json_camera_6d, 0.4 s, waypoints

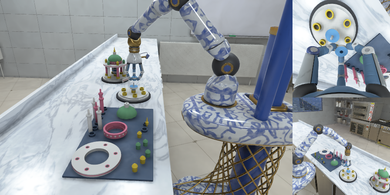R -70 -117 1160, -2 91 41, 8 41 -91, 29, tips 0 -22 146, 20 11 146, -19 11 146. Base. Camera 509, 2 -91 -41
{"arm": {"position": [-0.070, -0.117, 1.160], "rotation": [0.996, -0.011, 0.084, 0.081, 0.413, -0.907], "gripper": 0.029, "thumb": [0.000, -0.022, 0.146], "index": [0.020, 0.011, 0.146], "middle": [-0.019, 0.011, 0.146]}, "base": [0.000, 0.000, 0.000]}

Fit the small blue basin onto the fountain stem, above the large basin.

{"arm": {"position": [-0.077, -0.115, 1.200], "rotation": [0.997, -0.007, 0.072, 0.068, 0.414, -0.908], "gripper": 0.014, "thumb": [0.000, -0.020, 0.145], "index": [0.015, 0.009, 0.144], "middle": [-0.014, 0.008, 0.144]}, "base": [0.000, 0.000, 0.000]}
